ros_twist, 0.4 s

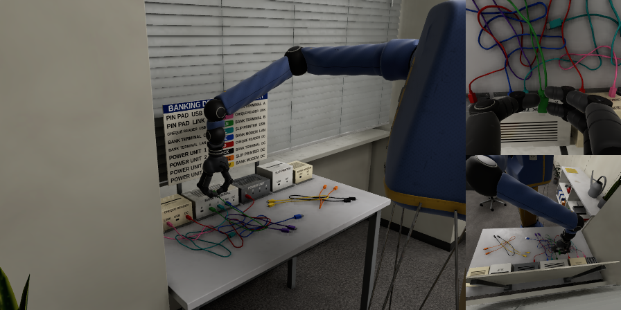R 832 -146 117, 5 -3 -100, 51 86 0, 8, tips 0 -17 158, 15 11 159, -15 16 160. Camera 118 1081 721, 44 -85 -29, -89 -45 -2

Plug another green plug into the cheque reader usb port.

twist: {linear: {x: 0.076, y: 0.226, z: -0.089}, angular: {x: 0.00, y: -0.01, z: 0.32}}
gripper: {position: 0.000}
thumb: {thumb_x: 0.000, thumb_y: 0.000, thumb_z: 0.000}
index: {index_x: 0.000, index_y: 0.000, index_z: 0.000}
middle: {middle_x: 0.000, middle_y: 0.000, middle_z: 0.000}
